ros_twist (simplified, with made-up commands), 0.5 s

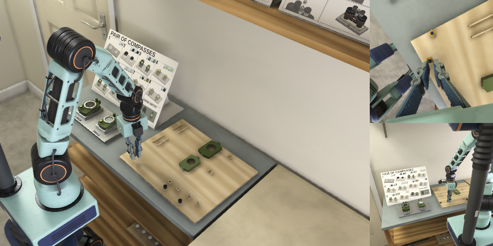R 356 35 63, 0 0 -100, 98 -19 0, 12. Base. Camera -271 -859 1147, 53 54 -65, 72 -69 2

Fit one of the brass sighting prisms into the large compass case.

twist: {linear: {x: -0.002, y: 0.126, z: 0.083}, angular: {x: 0.00, y: 0.00, z: -0.46}}
gripper: {position: 0.008}
cmd_vel: {linear: {x: 0.000, y: 0.000}, angular: {z: 0.000}}
